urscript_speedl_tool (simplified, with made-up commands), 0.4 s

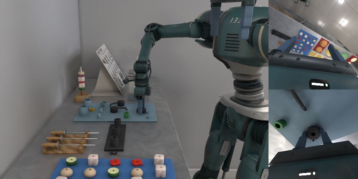R 32 448 1230, 0 100 0, 24 0 97, 45. L 234 47 684, 0 100 0, 28 0 -96, 110. Base. Camera 1341, 0 27 96, 100 0 0

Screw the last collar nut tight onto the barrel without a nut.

right: speedl(in_tool([0.008, 0.022, -0.079, 0.00, 0.00, 0.00]), a=5)
right: rq_move(160)
left: speedl(in_tool([0.000, 0.000, 0.000, 0.00, 0.00, 0.00]), a=5)
left: rq_move(0)
set_base([0.000, 0.000, 0.000])
